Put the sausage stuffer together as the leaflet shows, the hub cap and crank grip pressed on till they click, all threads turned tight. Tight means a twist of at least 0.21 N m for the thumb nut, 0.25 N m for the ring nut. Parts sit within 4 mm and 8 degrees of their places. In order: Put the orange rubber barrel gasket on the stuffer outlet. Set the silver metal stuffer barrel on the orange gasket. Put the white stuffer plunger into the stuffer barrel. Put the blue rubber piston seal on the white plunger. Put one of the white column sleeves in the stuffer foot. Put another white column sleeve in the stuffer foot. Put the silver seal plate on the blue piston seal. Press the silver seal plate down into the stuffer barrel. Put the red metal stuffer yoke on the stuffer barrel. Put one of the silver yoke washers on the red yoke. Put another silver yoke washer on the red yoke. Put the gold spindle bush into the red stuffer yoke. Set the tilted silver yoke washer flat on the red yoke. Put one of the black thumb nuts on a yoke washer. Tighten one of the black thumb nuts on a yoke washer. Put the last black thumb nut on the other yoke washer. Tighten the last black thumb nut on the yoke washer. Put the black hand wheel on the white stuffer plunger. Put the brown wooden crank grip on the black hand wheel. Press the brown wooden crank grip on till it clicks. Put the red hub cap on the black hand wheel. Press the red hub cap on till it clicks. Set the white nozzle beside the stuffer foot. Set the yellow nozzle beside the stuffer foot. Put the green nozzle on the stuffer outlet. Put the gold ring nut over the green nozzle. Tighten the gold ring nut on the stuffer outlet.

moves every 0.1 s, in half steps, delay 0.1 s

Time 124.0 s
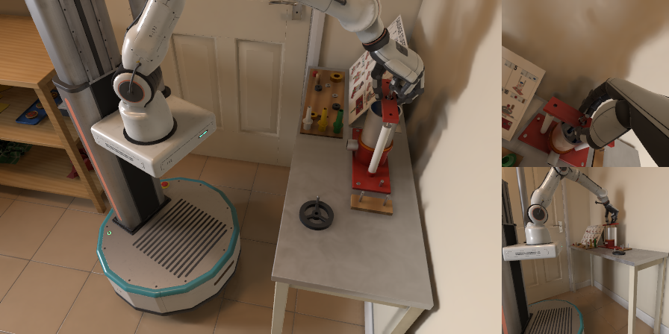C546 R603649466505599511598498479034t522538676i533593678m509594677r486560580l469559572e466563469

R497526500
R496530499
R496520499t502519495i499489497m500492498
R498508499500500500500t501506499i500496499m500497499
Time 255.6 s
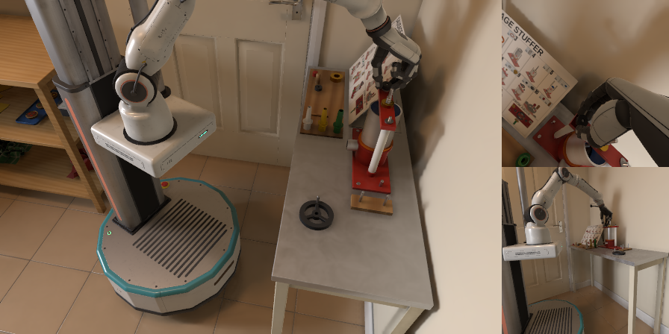C546 R607652486500600500600500500021t520542676i534584678m508583677r486557587l470557578e472567475

R497496500500502500500r499501496l500501497
R496496499500516500500
R496496499500532500500t505532489r499501497l500501497
R497496498500538500500
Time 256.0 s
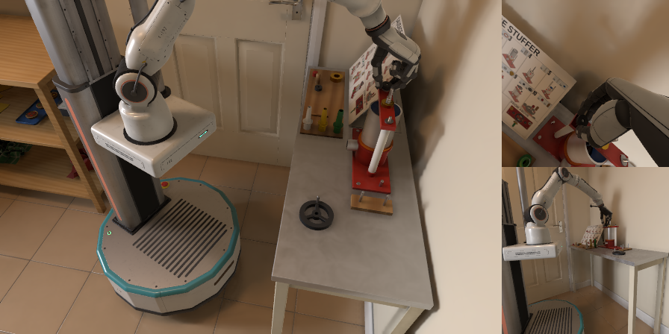C546 R607652486500600501599500488021t518542676i534584678m508584678r486558582l469558574e472567477

R497496498497538500500
R497496498497540500500t509532489m499483492r500502498l500501499
R497496498499540502500
R497496495500540500500t513532490i497486495m499481492r500502499
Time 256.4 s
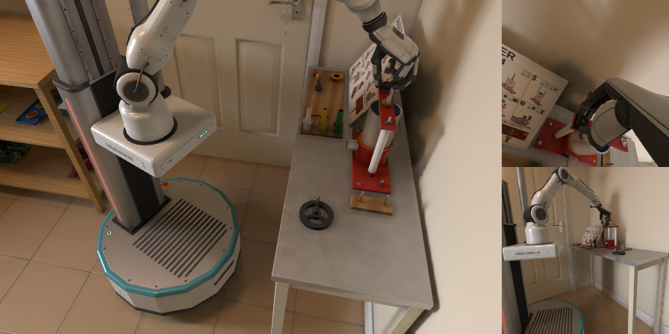C546 R607652487500600501592500460020t514543676i534582677m508586678r486560580l469560573e473568480

R495496496500540500500
R497496498499540502500t515532489
R497496498498538503500
R495496496497524500500
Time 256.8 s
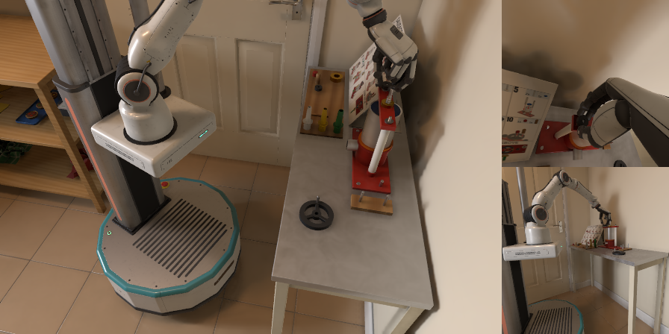C546 R607652487501600501577500436019t515543676i535581678m508585678r486560580l469560573e477572484

R495496496499510502500
R494496495499504502500t515531489m499482491
hold
Rt516531489i496486494
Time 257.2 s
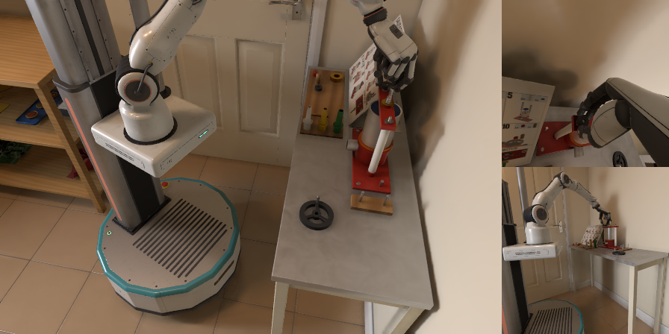C546 R607652487501600500575499434018t516544676i535581678m508585678r486560580l469560573e478572484

R495496496500504500500
R494496495502518501500
R494496495502534501500t517531489
R495496496499540502500
R495496496499542502500
